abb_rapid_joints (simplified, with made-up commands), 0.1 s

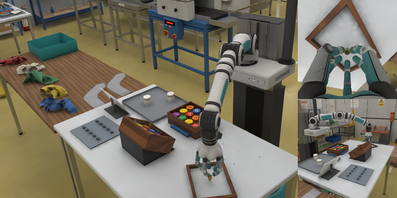R joints -24 72 41 0 67 -26, 732 304 65, 0 0 -100, 63 77 0, 31, tips 0 -25 147, 22 -7 147, 14 19 146, -13 18 147, -22 -7 147. Torso joints 758. Base. Camera 1601 1039 1044, -55 -69 -48, -74 66 -10
MoveAbsJ [-24.3,71.7,41.1,-0.2,67.2,-26.3], v10, fine, tool0;
g_MoveTo 31.3;
Set_thumb [0.0,-24.7,146.5];
Set_index [22.3,-6.9,146.6];
Set_middle [13.7,19.1,146.3];
Set_ring [-13.4,18.4,146.5];
Set_little [-22.2,-7.0,146.7];
Set_torso [758.2];
Set_base [0.0,0.0,0.0];

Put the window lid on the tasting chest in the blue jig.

MoveAbsJ [-24.3,71.7,41.1,-0.1,67.1,-26.3], v10, fine, tool0;
g_MoveTo 13.7;
Set_thumb [0.0,-20.3,144.0];
Set_index [14.4,-4.8,143.0];
Set_middle [9.1,12.8,142.7];
Set_ring [-8.7,12.7,142.9];
Set_little [-14.4,-4.9,143.0];
Set_base [0.0,0.1,0.0];
